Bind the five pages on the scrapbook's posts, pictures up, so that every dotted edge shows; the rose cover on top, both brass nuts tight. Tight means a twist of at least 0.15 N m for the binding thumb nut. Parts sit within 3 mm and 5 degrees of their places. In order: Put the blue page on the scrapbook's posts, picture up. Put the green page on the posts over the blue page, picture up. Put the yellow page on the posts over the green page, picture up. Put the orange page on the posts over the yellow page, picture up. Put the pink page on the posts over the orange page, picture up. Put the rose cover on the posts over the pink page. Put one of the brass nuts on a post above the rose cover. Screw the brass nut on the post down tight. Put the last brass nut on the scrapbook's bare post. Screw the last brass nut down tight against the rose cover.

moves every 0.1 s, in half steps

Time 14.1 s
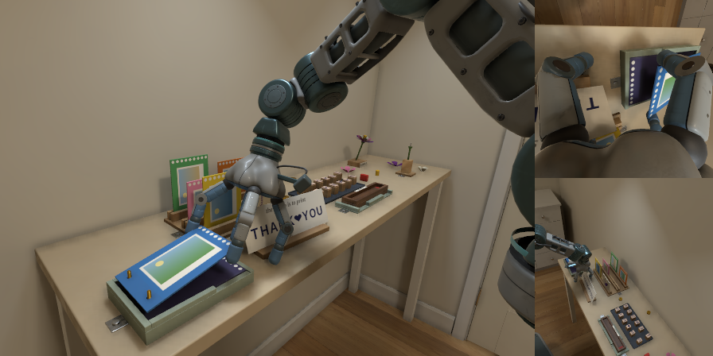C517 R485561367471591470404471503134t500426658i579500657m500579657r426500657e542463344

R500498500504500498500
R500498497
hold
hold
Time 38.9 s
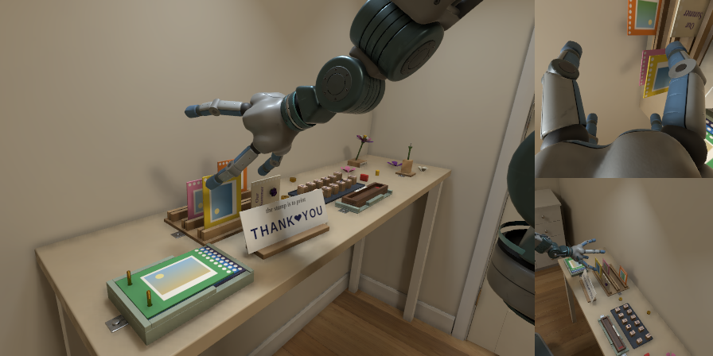C517 R481521391434542562474564428161t500407658i593500658m500593657r406500658e560444314

hold
R490506510
R480514518500502500500
R473520525
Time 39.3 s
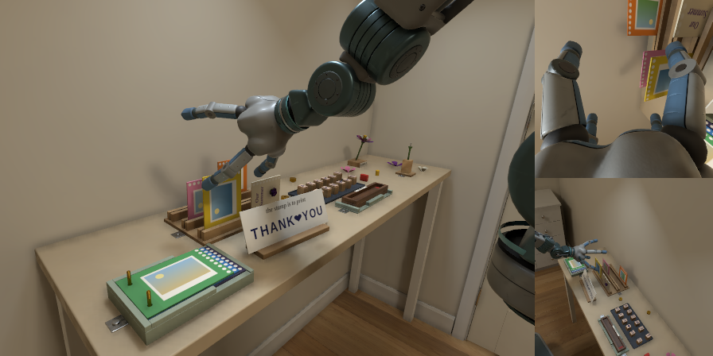C517 R478523394434542562473564428161t500407658i593500658m500593657r406500658e558444317

R472520526
R474518526
R478516521
R484510516
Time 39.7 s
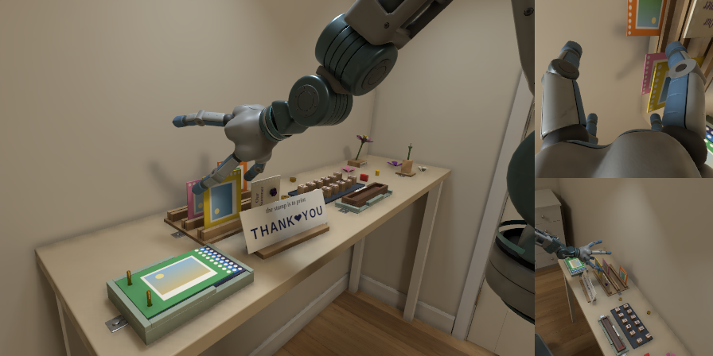C517 R472527399434542562473564428161t500407658i593500658m500593657r406500658e551447323

R489508512
R494504505
hold
hold
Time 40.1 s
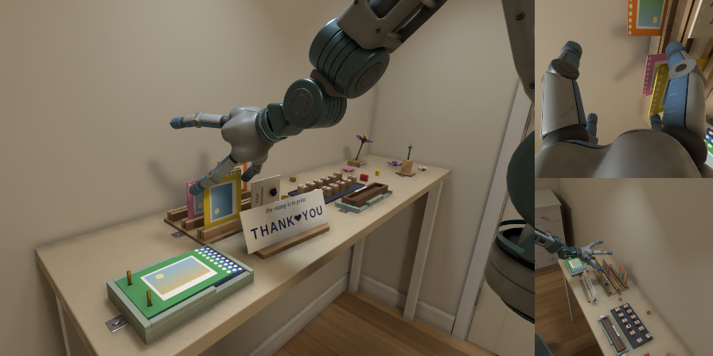C517 R471528400434542562473564428161t500407658i593500658m500593657r406500658e549448325

Rt500506500i494500500m500494500r506500500
Rt500512500i488500500m500488500r512500500
Rt500511500m500488500
Rt500511500i489500500m500489500r510500500
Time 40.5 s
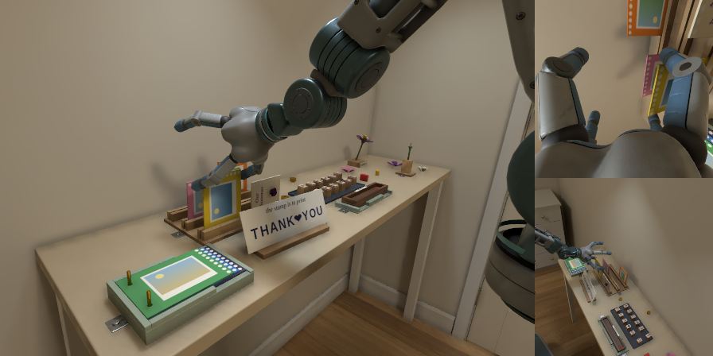C517 R471528400434542562473564428146t500418658i583500658m500583658r417500658e549448325

Rt500501500i497500500m500497500r503500500
Rt500503501i492500502m500492502r506500502
Rt500510502i480500504m500479504r518500503
Rt500521502i465500503m500465503r532500502
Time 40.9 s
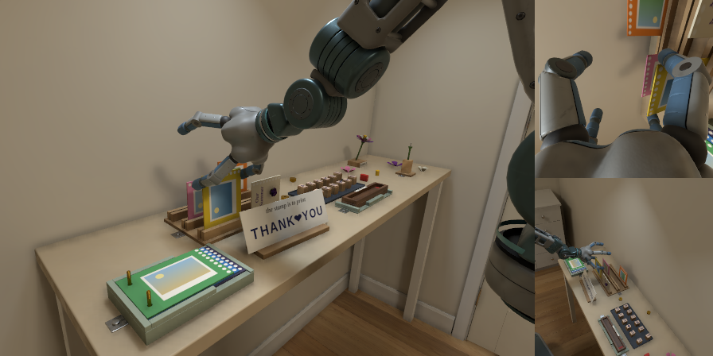C517 R471528400434542562473564428135t500427659i580500658m500580658r429500660e549448325

Rt500520501i464500502m500463502r531500501
Ri464500502
Rt500501500i469500502m500470502r505500500
Rt500484498i493500499m500495499r474500497
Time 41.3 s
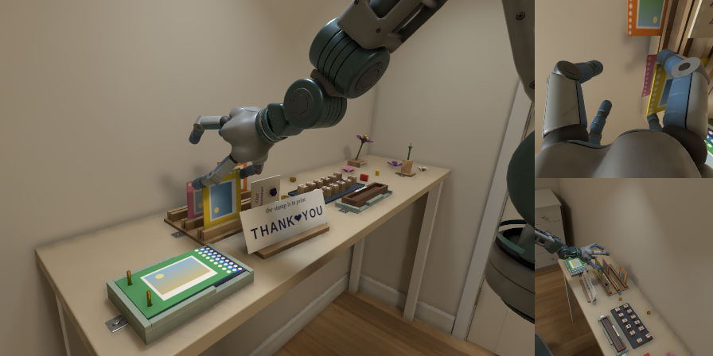C517 R471528400434542562473564428120t500441660i580500658m500579658r452500661e550448325

Rm500494499
Ri491500499m500492499
Ri489500500m500489500
R500498500i488500500m500488500
